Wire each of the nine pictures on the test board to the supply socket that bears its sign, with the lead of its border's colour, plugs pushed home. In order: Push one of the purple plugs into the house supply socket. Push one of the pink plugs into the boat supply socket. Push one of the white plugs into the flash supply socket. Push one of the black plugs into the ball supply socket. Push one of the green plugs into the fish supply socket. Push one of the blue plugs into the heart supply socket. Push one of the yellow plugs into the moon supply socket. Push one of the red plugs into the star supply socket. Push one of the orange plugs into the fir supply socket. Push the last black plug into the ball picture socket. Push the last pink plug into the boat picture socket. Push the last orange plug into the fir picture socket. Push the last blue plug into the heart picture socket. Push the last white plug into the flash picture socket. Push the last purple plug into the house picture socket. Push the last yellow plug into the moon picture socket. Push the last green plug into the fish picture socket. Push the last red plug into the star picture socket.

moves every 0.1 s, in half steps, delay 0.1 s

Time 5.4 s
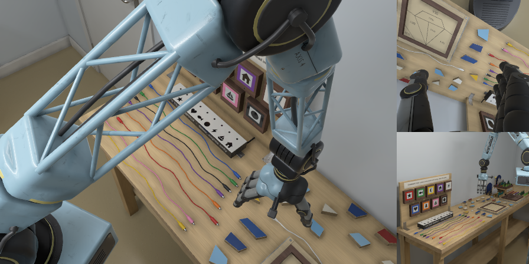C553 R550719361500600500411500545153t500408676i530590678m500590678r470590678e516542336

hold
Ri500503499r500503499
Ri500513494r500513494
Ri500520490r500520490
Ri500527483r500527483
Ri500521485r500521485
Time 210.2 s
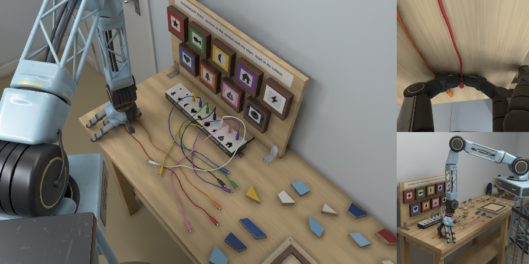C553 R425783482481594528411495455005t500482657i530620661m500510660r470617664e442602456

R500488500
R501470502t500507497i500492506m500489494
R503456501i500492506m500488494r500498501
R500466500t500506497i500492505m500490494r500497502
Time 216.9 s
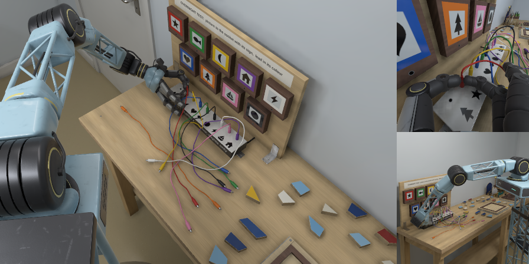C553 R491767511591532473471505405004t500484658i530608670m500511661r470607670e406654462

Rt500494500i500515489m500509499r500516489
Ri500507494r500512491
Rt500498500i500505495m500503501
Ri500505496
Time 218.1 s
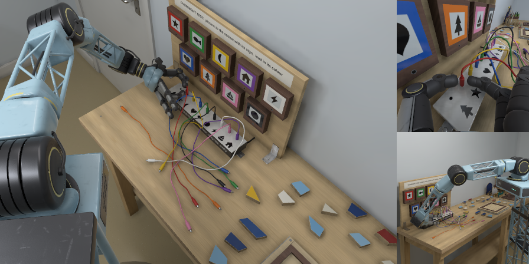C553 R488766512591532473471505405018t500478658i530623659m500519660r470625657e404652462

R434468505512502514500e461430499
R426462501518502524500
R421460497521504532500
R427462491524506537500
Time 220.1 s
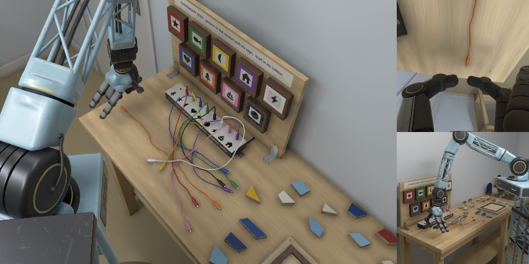C553 R426765501478595520428498431017t500478658i530623659m500519660r470625657e465593446

R493524497
hold
R500504500
hold
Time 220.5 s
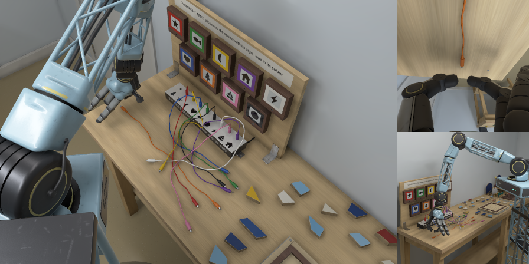C553 R425768501474594522427496432017t500478658i530623659m500519660r470625657e470598446

hold
hold
R502512496
R506526491498500501500
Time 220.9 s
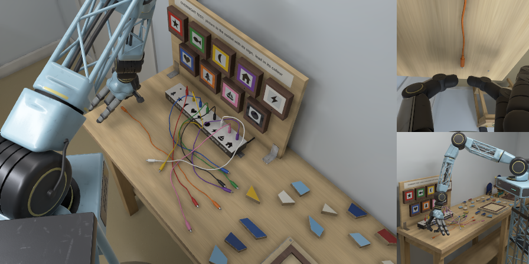C553 R426769500474594522427496432017t500478658i530623659m500519660r470625657e471599446

R513544487
R513552484
R510550486
R504540492500502500500
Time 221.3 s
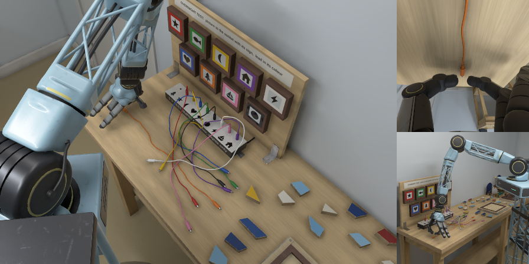C553 R428778498473594521427495432017t500478658i530623659m500519660r470625657e473607447

R502526499
R500518500
R500508500
hold
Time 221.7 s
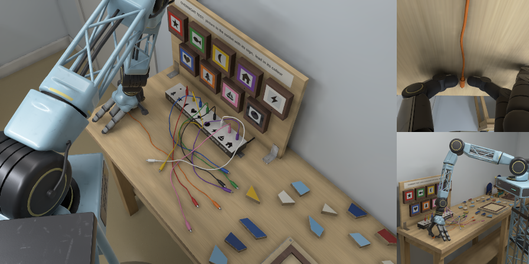C553 R428782498473594522427495432017t500479657i530624658m500519660r470625657e473610448

Rt500500501
R499504498i500502498
Rt500501501m500498500
Rt500504501i500501499m500495500
Rm500495500
Rt500504501m500495500
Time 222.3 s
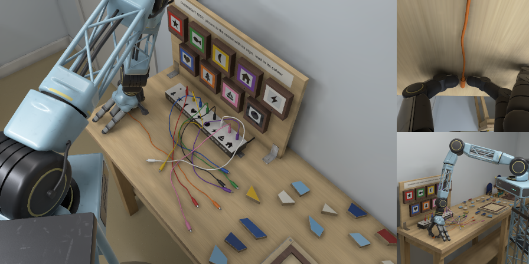C553 R428783498474594522427495432012t500481657i530624658m500516660r470625657e473610448

Rt500503501m500495500
Rt500503501m500495500
Rt500503501m500499500
Rt500501499i500500499m500495497r500499501
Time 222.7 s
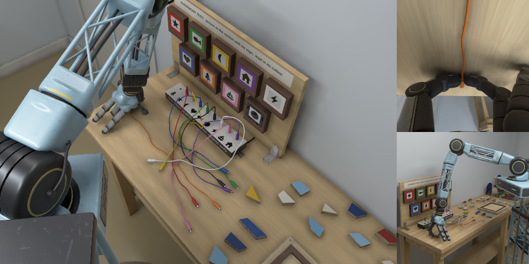C553 R428782498474594522427495432005t500484658i530624658m500512661r470625657e473610448

Rt500501498i500498502r500497503
Rt500503498i500497503m500493496r500495504
Ri500496504m500493497r500494505
Ri500494505m500492496r500495504
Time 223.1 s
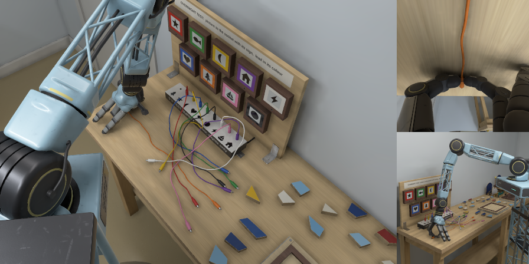C553 R428783498473594521427494432005t500483657i530622659m500511660r470620661e473610448

R499502498t500505498i500493505r500493505
R500496500i500493505m500491495r500493505
R500488500t500506498i500494505m500490495r500493505
R501470502t500507497i500495504m500489494r500492505
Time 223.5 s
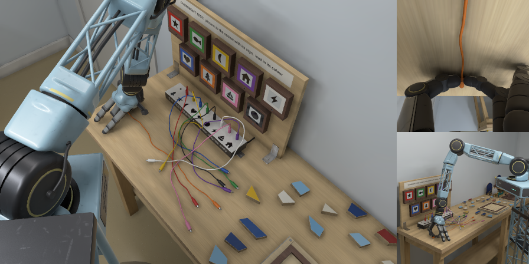C553 R428782497473594521427494432005t500483658i530617664m500511660r470613666e474609447

R500460500i500497502r500493504
R500468500t500508496i500498502m500487493r500494504
R500486500t500505497i500498501m500491495r500492504
Rt500504498i500499501m500493496r500492504
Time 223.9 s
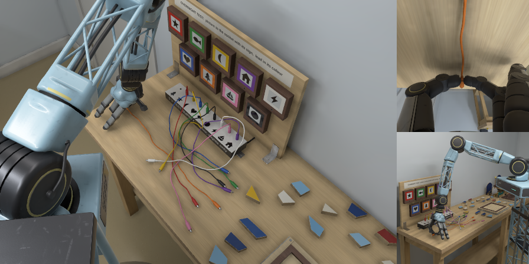C553 R428776497473594522427495432004t500484658i530610669m500511661r470605672e473604446

Ri500497502
Ri500495503r500495502
R502496499499498498500t500507496i500499500m500489493r500499500
R506488501497496492500t500510495i500499500m500484491
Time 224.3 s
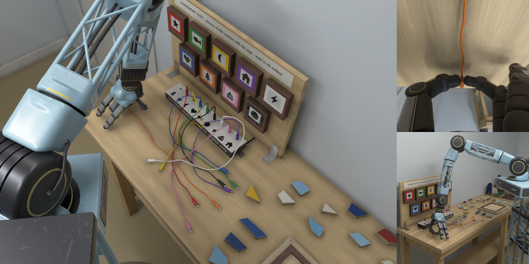C553 R428775497473594522427495432004t500484658i530606672m500511661r470597675e473603446

R511474505495496482500t500510494i500497501m500484490r500500501
R514460507492494474500t500511494i500494503m500482489r500499501
R517452511489492469500t500512493i500494503m500480488
R525448512487490463500i500495502m500480487r500501499e364438516
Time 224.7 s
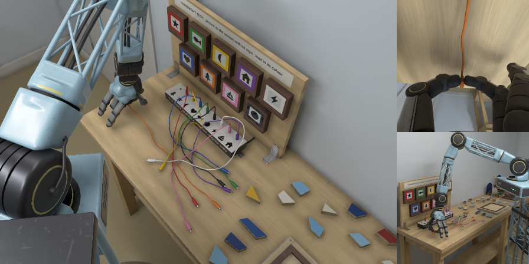C553 R431770498485597517429501429004t500484658i530602673m500511661r470597676e455592449

R530446516484490458500t500513492i500498501m500479486r500503498e365448510
R534446518482488452500i500502499m500478486r500505498e373464507
R539450522479486447500t500514491i500504498m500478485r500505498
R547454527474486443500m500477484
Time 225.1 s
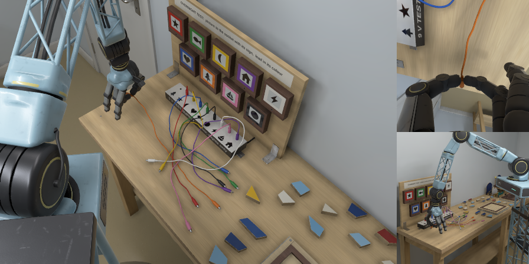C553 R438760501513599506438513423004t500484658i530600674m500511661r470600674e431585451

R549462530471486442500t500515491m500476484
R549468530471486442500
R550470529470486443500t500516490m500475483
R553470530470488443500m500474482
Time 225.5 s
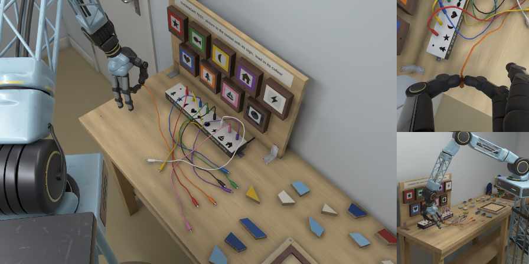C553 R449752506549587492453518414004t500484658i530602673m500511662r470602673e413593455

R559476531468490444500t500516489i500499500m500474481r500499500
R564488532467490447500
R574502532468492452500t500517489i500498501m500472480r500498501
R581514532473494456500
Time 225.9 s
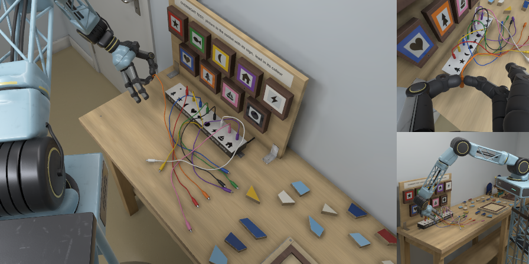C553 R462747512576561479465512407004t500484658i530601673m500511662r470601673e404614460

R583526531477494462500t500518488i500498501m500471478r500498501
R580536526479494468500
R567544518485496477500t500519487i500498501m500470477r500498501
R552546509489498483500
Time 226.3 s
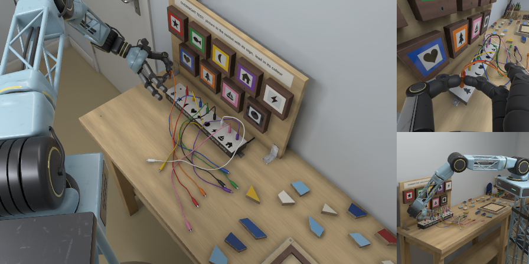C553 R478752518589538474470504405004t500484658i530599674m500511662r470599674e406640463

R531536503t500520486i500498501m500469475r500498501
R514526500499498496500i500497502m500469476r500497501
R503514501t500516489i500495503m500474481r500495502
R500508500t500513491i500492504m500479485r500492503
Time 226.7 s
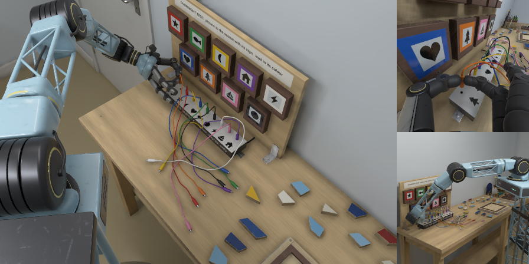C553 R484759519591532473471503404004t500484658i530597675m500511662r470596676e408650462

Rt500510494i500494502m500483489r500495502
Ri500498500r500499501
Ri500502499r500502499
hold
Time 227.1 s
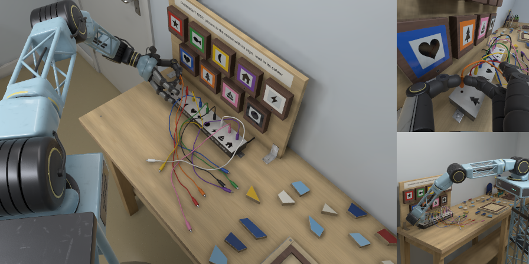C553 R484759519591532474471503404004t500484659i530590678m500511662r470592678e408650462

hold
R500502500i500502499r500502499
R500510500498500501500
R501520497
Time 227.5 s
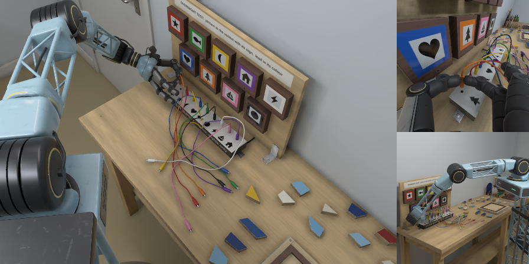C553 R484760519591532474471503404004t500484659i530594677m500511662r470593676e409651462

R501524497
R500520500
R501514502
R500512500
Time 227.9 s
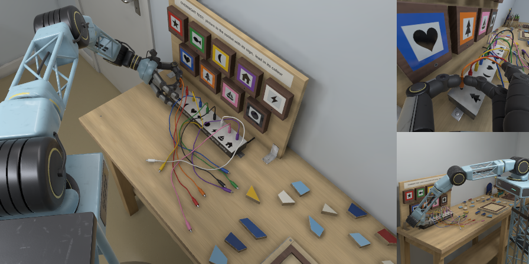C553 R484765519591532473471502404004t500484659i530594676m500511662r470594676e409655462

R502510499
R500508500
R500508500t500512493m500481488
Rt500514492m500478485r500501500
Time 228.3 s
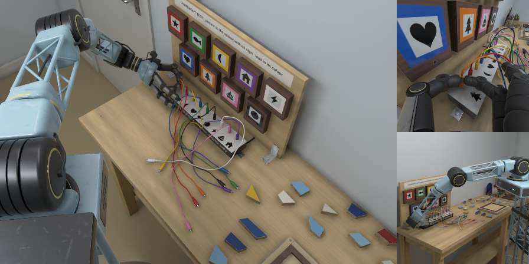C553 R484766519591532473471502404004t500484659i530594676m500511662r470594676e409657461

Rt500516490m500475482
Rt500518489m500472480
Rt500519487m500470477
Rt500521485m500467474
hold
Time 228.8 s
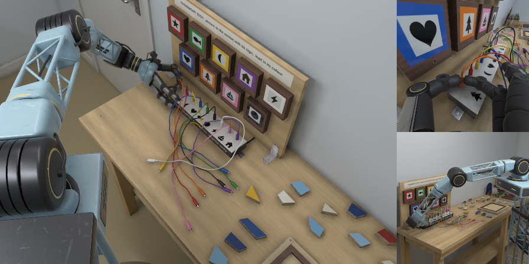C553 R484766519591532473471502404003t500485659i530594676m500511662r470595676e410657461

hold
R499506498
R497512499
R499516498
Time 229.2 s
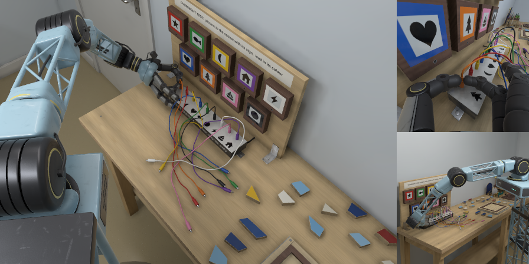C553 R484766519591532474471502404003t500485659i530594676m500511662r470595676e410658461

R501518497
R502516499
R501512497
R501508497
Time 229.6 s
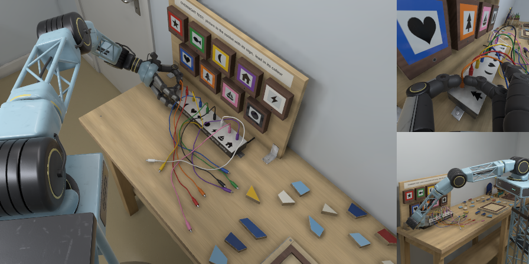C553 R484767519591532474471503404003t500485659i530594676m500511662r470595676e410659461

R499504498
hold
hold
Rt500519487i500503499m500470477r500503499
R499502498t500510493i500514493m500484488r500514493
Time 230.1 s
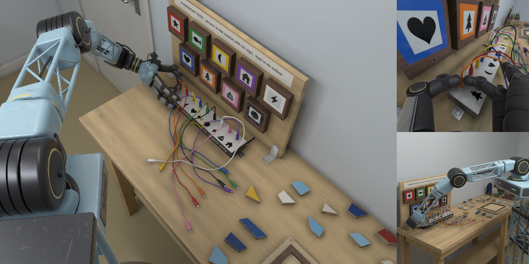C553 R484767519591532474471502404003t500485659i530595676m500511662r470596676e410659461

Rt500498498i500519489m500501496r500524486
Rt500494499i500521487m500508498r500522485
Rt500494500i500518487m500509499r500516488
Rt500495500i500512491r500508493
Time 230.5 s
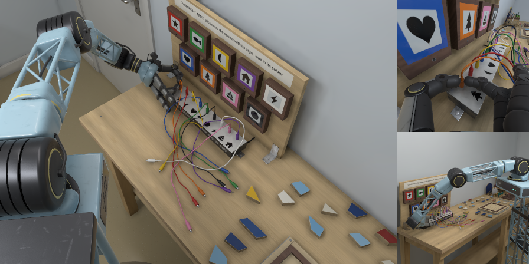C553 R484767519591532473471502404013t500480658i530620661m500517659r470618663e410659461

Rt500498500m500503500r500508493
Rr500504496
R500500500
Rm500500501
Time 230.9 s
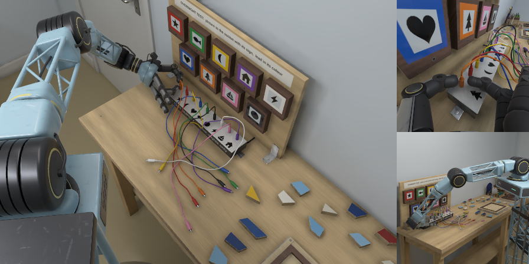C553 R484767519591532473471502404018t500478657i530625657m500519659r470624657e410659461

R498498501
R497496499
R489494502
R482490505
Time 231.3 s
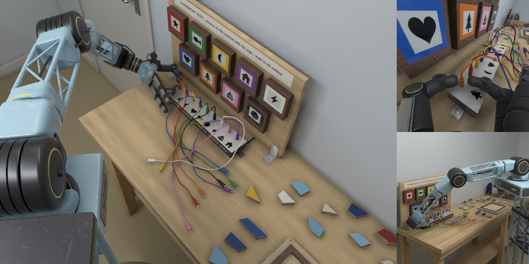C553 R483767519591532473471502404018t500478658i530625657m500520660r470625656e409658461

R466484513
R448476520503498501500
R427466527507498500500
R412456534512496497500
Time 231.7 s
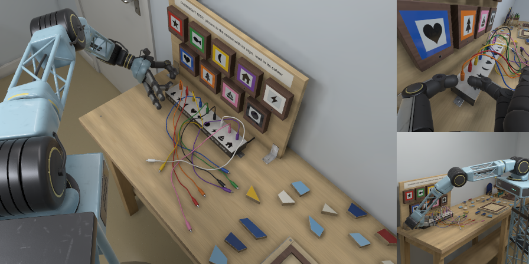C553 R471761524591533476472505404018t500478658i530625657m500520660r470625656e404655461

R407444530522498493500
R413430514531500489500
R423412493539502483500
R434402472549504480500
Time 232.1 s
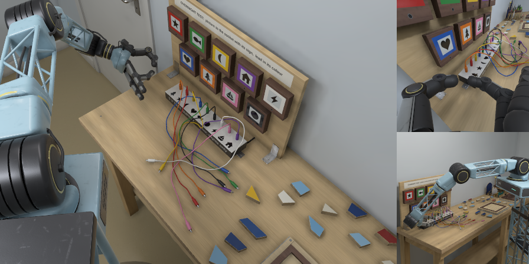C553 R454746526594529484475530408018t500478658i530625657m500520660r470625656e389642459

R450406454555508478500
R472422437561510479500
R501452422562512481500
R527482410563514482500
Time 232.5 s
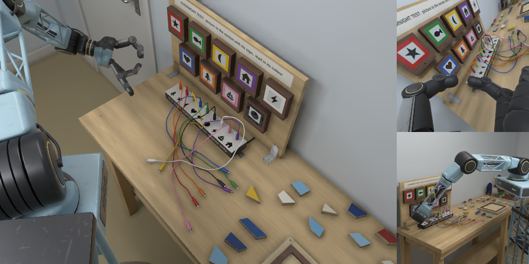C553 R449732515597523489476565428018t500478658i530625657m500520660r470625656e372624453

R546506400563516482500
R556518396562514485500e460506483
R560524395563514487500e462510482
R560524395564514491500e462514482
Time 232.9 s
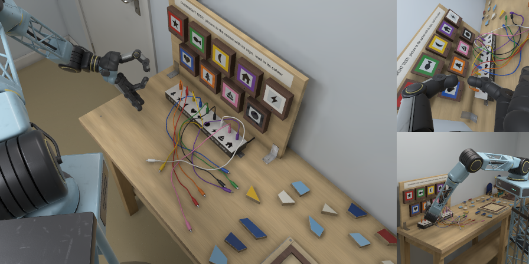C553 R462735491598517489480594472018t500478658i530625657m500520660r470625656e363623449

R560524398565516493500e468516485
R556522403564518499500e475512488
R555520409562522502500
R550518416562526507500
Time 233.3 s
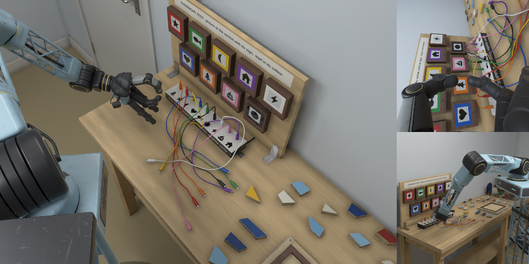C553 R473739472596522485481596519018t500478658i530625657m500520660r470625656e357626445

R546516424560530511500
R543512431557532513500
R540510437553536515500
R538510441552540516500
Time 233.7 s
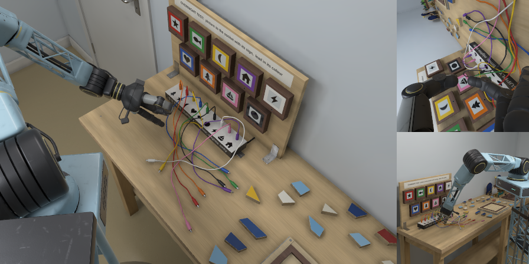C553 R481742458589538475483578560018t500478658i530625657m500520660r470625656e359621446

R536510445552542516500
R535508448549544516500
R533506449547546517500
R535506451544548516500
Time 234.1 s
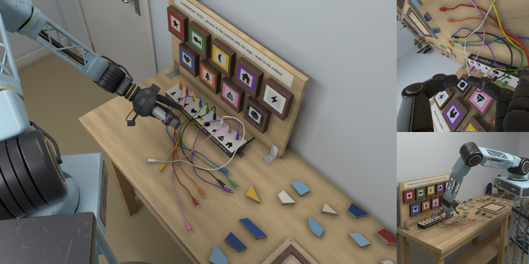C553 R488745447574558467499551586018t500478658i530625657m500520660r470625656e372610450

R536510452544550516500
R537514454543550515500
R541520454539552512500
R547530452538554511500
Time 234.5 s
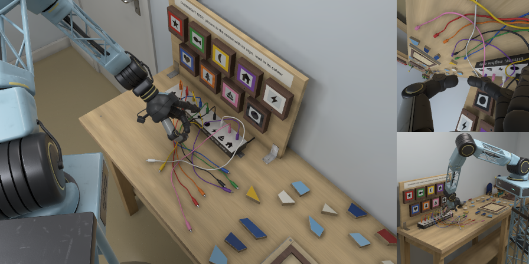C553 R495749437556574462529525592018t500478658i530625657m500520660r470625656e394599454

R553538450537556512500e638478512
R556542451535556510500e635492509
R556542454532554508500e638494502
R552540456530552506500e643494494
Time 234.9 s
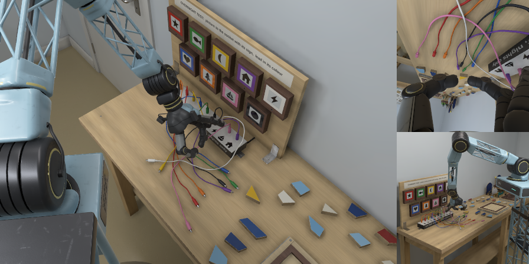C553 R506758427537586463562507578018t500478658i530625657m500520660r470625656e421597456

R551540457530552506500e641494485
R547538459528550506500e642494478
R542538462524546503500e639496470
R532532472518536502500e614496470
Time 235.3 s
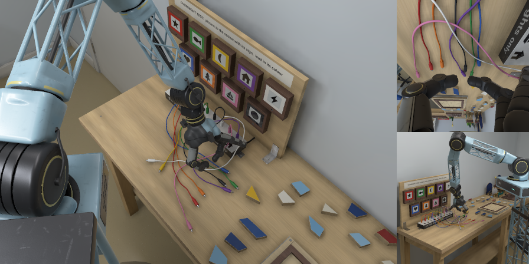C553 R514765420524592469583497556018t500478658i530625657m500520660r470625656e448597453

R523524480514524503500e583498474
R511512491507512503500e547498483
R502506496
hold
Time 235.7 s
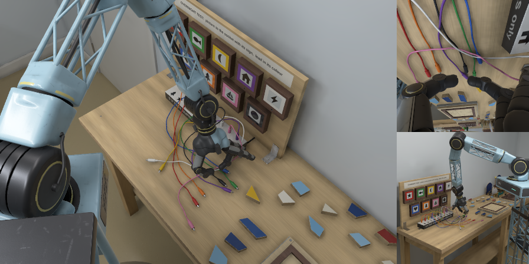C553 R517768417520594471589496546018t500478658i530625657m500520660r470625656e459597450

hold
hold
hold
R504516499502500499500
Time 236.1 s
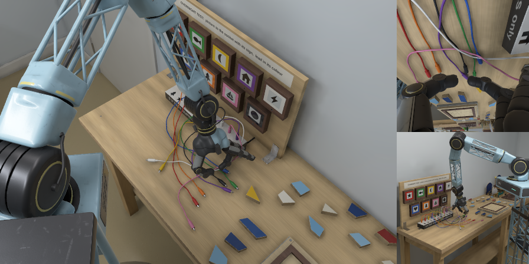C553 R517769417520594471589496546018t500478658i530625657m500520660r470625656e459597450

R508534497502498496500t500504499i500498502m500493497r500497502
R511552495503496493500t500501500i500499500m500498499r500500501
R510556493503494493500t500502499m500496498
R508548494t500507497i500497503m500490495r500497503
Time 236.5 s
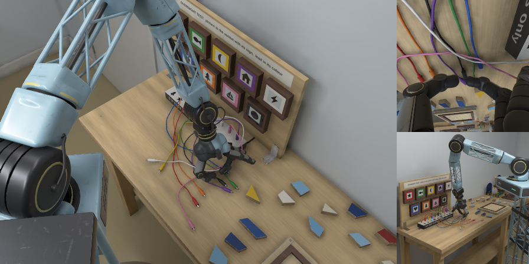C553 R519778417524593473587492548013t500480657i530621660m500516659r470624657e463605451

R505534497t500499500i500503497m500500501r500501500
R503520498t500499502m500504503r500501499
R504508495t500498502i500504496
R506502494
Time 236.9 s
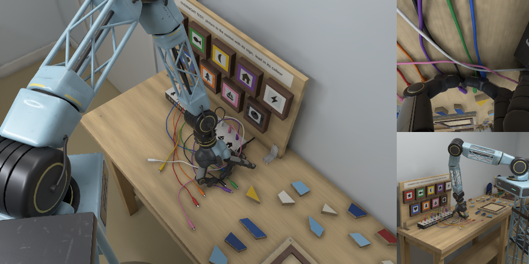C553 R520782416524593474587491549011t500482657i530624657m500516660r470624657e465609451

R506504491
hold
Rt500498502
Rt500498503
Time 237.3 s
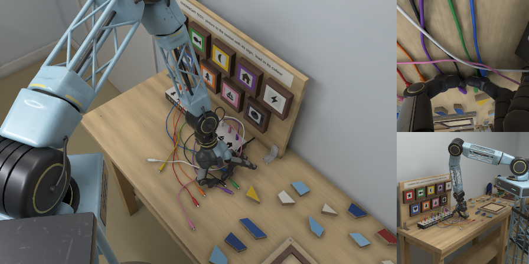C553 R521782415524594474587491549011t500482656i530625657m500517660r470625657e467609451

Rt500497503
hold
hold
R497502499t500497504
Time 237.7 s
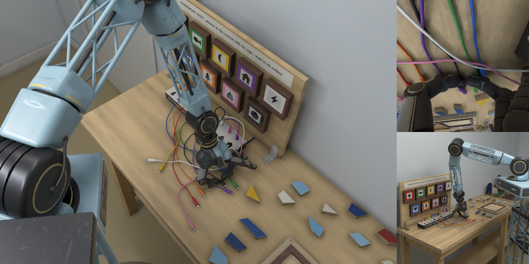C553 R521782415524594474587491549011t500482657i530625657m500517660r470625657e467609451

Rt500496504
hold
hold
R499504498t500502502m500496500
Rt500504501m500495500
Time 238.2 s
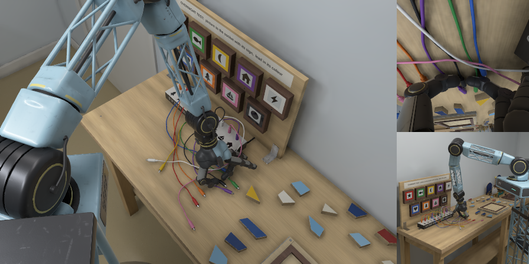C553 R520782415524594474587491549011t500482657i530625657m500517660r470625657e466609451

Rm500495500
Rt500503501m500498500
Rt500501499i500498502m500494497r500498502
Rt500505497i500494505m500489494r500494505
